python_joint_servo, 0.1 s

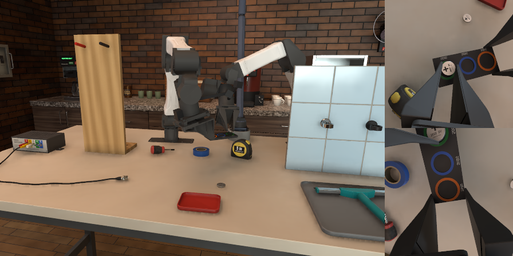R joints 17 23 82 81 76 76, 364 -123 114, -17 20 -97, 86 51 -5, 43. L joints 73 24 91 55 131 -103, 321 -55 128, 66 6 -75, 13 -99 4, 19. Camera 1183 -95 333, -97 -10 -24, -10 99 0
right.servo_j([0.293, 0.409, 1.428, 1.413, 1.332, 1.323])
right.gripper.move(0.043)
left.servo_j([1.269, 0.415, 1.586, 0.952, 2.278, -1.801])
left.gripper.move(0.019)

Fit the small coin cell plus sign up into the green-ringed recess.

right.gripper.move(0.033)
left.servo_j([1.268, 0.415, 1.597, 0.939, 2.278, -1.802])
left.gripper.move(0.017)
